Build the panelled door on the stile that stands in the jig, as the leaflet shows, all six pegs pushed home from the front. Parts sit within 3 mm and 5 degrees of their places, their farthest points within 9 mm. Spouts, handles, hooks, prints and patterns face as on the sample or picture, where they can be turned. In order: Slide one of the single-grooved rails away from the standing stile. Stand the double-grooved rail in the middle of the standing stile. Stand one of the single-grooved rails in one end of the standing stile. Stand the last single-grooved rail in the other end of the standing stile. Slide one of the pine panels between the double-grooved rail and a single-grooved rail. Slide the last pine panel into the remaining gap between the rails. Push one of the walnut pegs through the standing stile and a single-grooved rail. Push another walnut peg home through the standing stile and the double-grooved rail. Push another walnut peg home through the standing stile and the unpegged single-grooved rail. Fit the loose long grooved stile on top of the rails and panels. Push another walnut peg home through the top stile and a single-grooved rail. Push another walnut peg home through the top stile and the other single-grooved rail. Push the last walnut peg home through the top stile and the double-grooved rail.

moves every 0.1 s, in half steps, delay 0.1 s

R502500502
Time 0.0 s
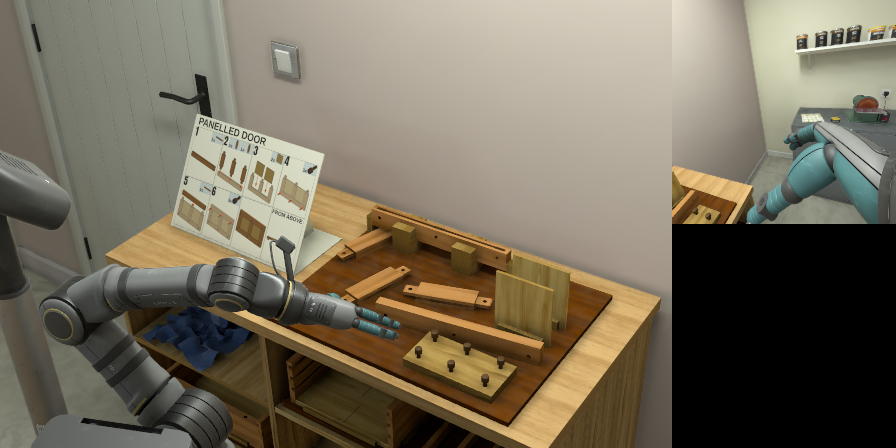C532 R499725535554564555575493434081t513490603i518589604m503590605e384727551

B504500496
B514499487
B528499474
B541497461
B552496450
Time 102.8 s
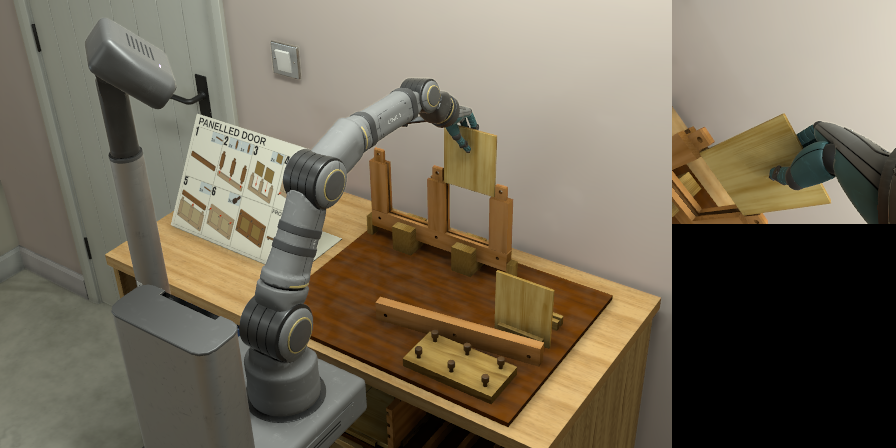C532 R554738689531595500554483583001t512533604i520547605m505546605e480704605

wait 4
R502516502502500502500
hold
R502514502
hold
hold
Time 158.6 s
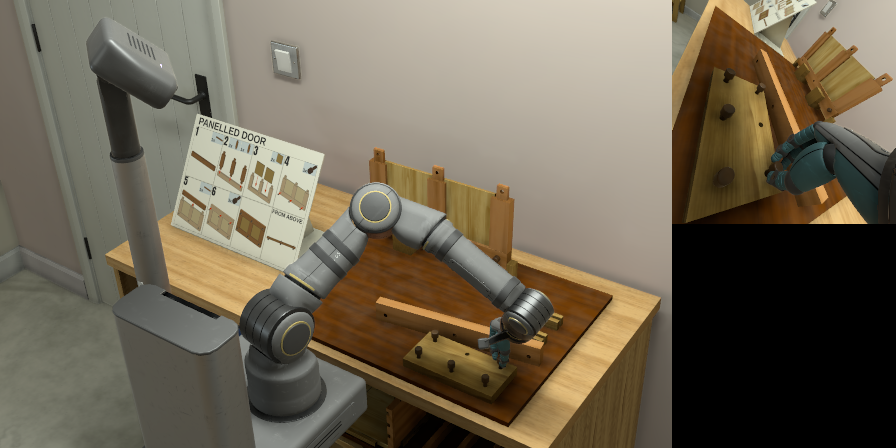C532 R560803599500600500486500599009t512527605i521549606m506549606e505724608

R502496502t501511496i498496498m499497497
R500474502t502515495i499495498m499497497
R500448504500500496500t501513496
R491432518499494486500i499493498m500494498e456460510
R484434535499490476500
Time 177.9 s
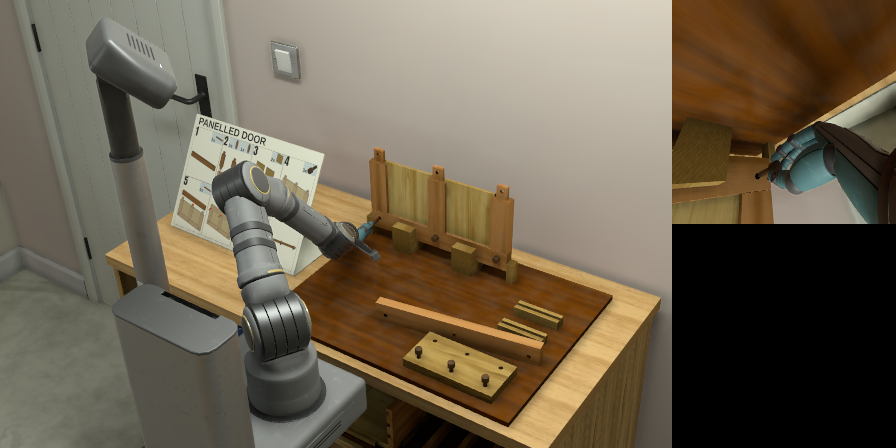C532 R500800713560500580449577538006t513529604i521548605m506548605e444722629

hold
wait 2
R504498504t503516494i497488495m499493497
R508496508498500500500t504517494
R509496512
R509498512
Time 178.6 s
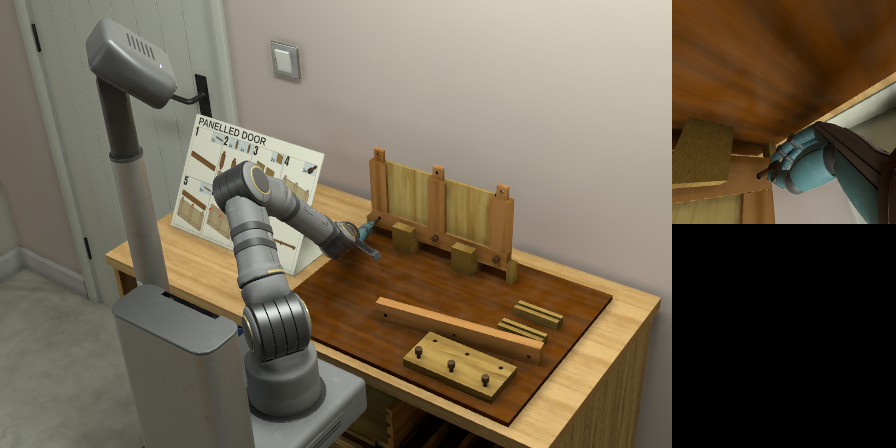C532 R500800713560500580449577538006t513530604i521548605m506547605e445722629

R508500508490500490500
R508500506481500477500
R506498506473500467500
R508500506472500463500
R506500504472500463500t503518493i496487494
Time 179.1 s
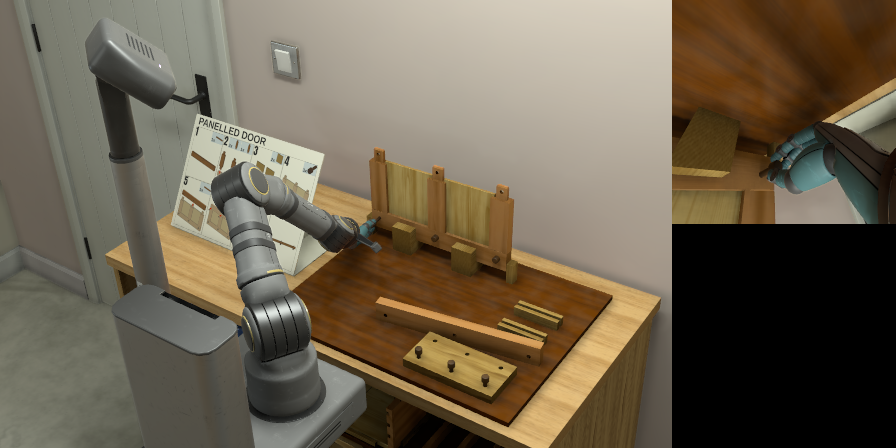C532 R501800715560501580457585531006t514529604i521548605m505547605e443723629

R508500504472500463500
R506498504472500463500
R506498502472500463500
R506500502472500463500
R506500502474500465500
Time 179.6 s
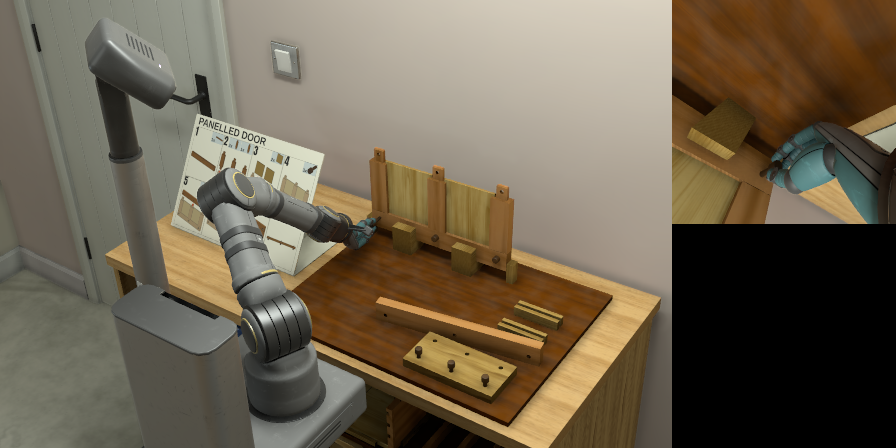C532 R502800716560502580482598511006t515529604i520549605m505546605e437726629

R506500502481500475500
Rt500518493i498487495m500496498
hold
R506498502500502498500
hold
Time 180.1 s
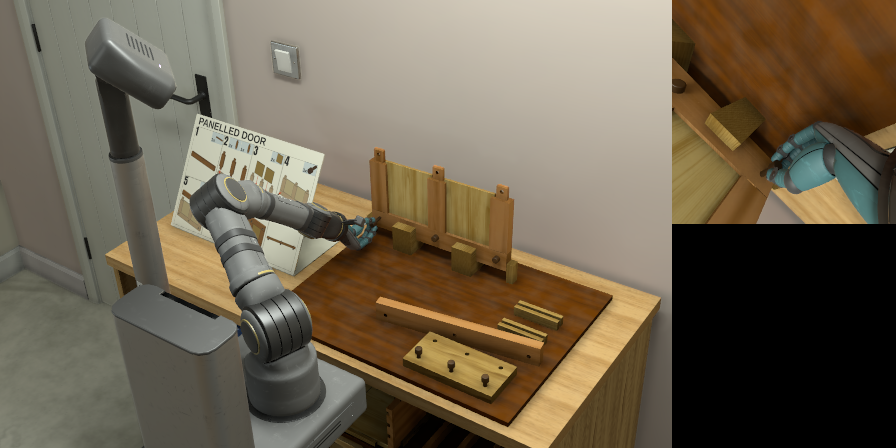C532 R502800716560502580499600499006t515529604i520549605m505546605e433728629

hold
R506500502500500500500
hold
hold
R504498500t500509497i498493498m500497499
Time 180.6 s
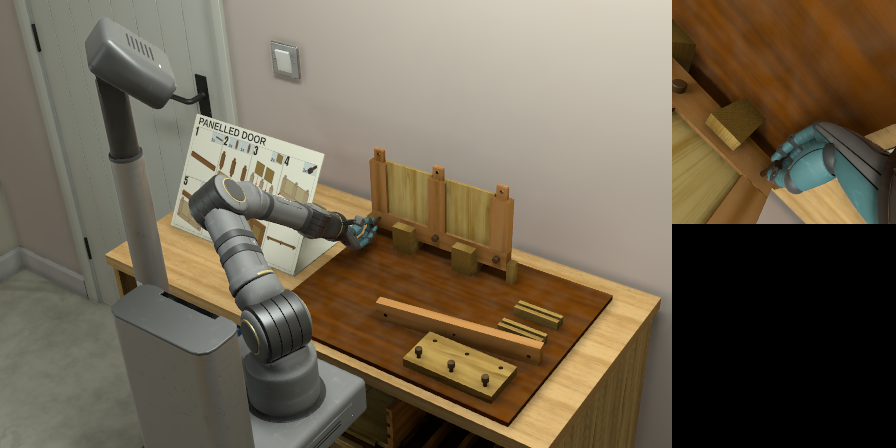C532 R502800716560501580499600499006t514530604i520549605m505547605e433729629

R502498500t501500500i500500501m500499500
R502498498t500499500i500501500m500501500
R502500498t500498500i500501500m500502500
R500500494502494498500t500498500i500502499m500502500
R496502490504486496500t500498500i500503500m500503500
R493502482506478494500t499496500i500505500m500507500
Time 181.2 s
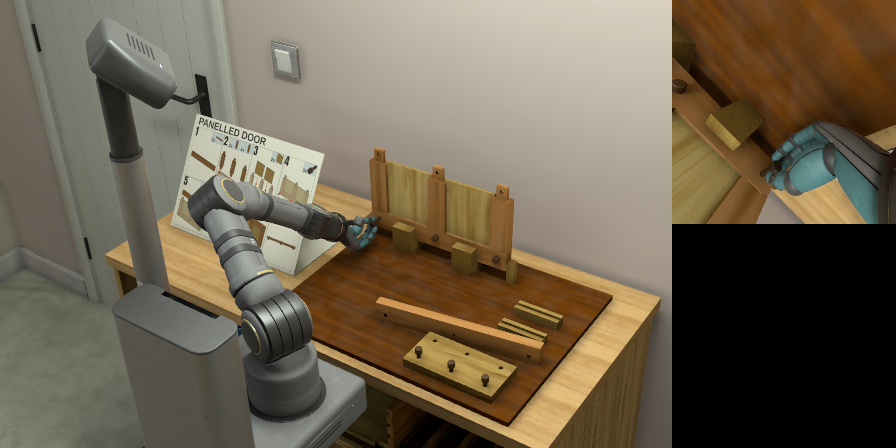C532 R501800715559500581500600500011t514527604i520552606m505549605e432729629

R491502478508472492500t499498500i500502500m500504500
R497504482510468490500
R502504490511468488500t499501500i500498500
R508506496510472490500
R508504498506480494500
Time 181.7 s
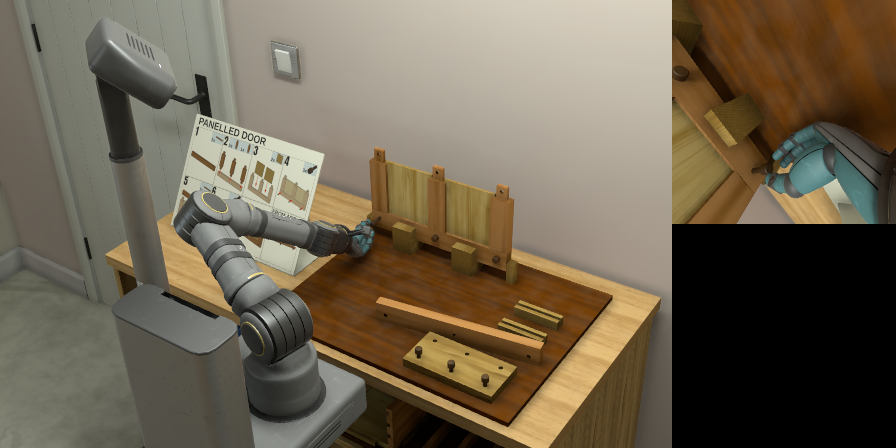C532 R500801712541492591506600507017t513525604i520554606m505554605e425736628

R506504498504488496500
hold
hold
hold
hold
R504510500t500501500m500499500
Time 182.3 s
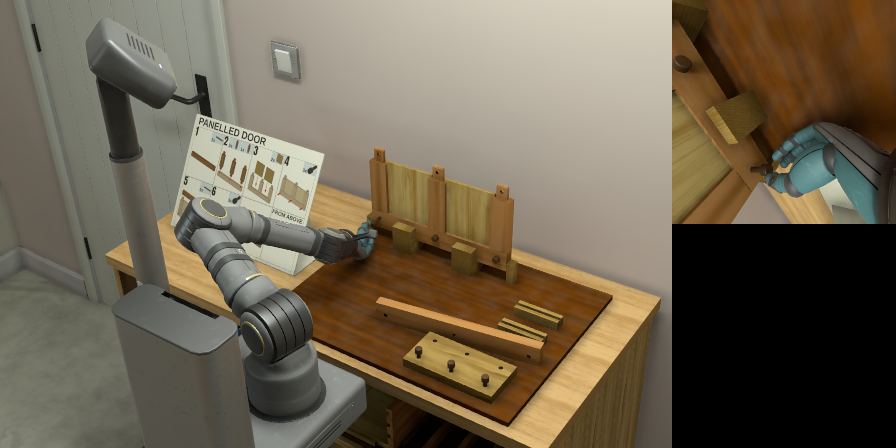C532 R500802712534489593508599509016t513525605i520553606m505554605e424741630

R506520500500500502500t499500500m500499500
R508522504494500506500t499500500m501500500
R508518506485500511500t500499500i500501499m500503500
R510514510481500515500m500507501
R511510513479500515500i500502500m500511502
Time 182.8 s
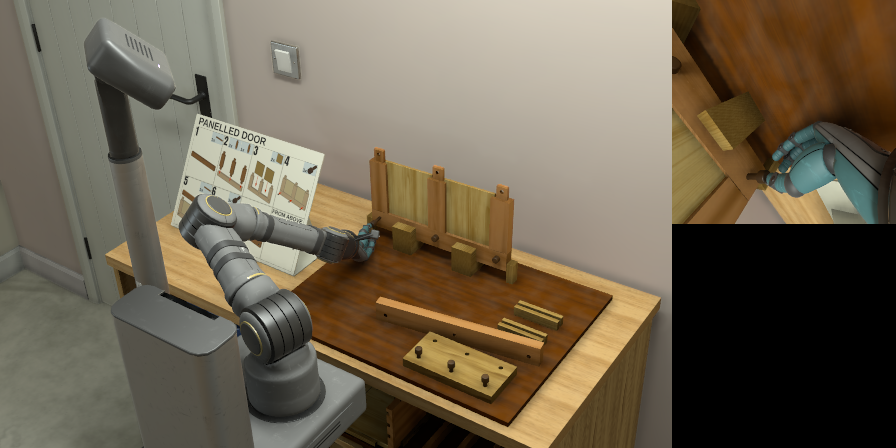C532 R501804713534494594503600505012t512525604i520553605m505546603e426739631

R511510515479500515500t502499500m500514503
R511508515479500515500t503498500i500502500m501517503
R511508515479500515500t503496501i500502500m501520503
R511508515479500515500t504497501i500501500m501520503
R511508515479500515500t505494501i500503500m500523502
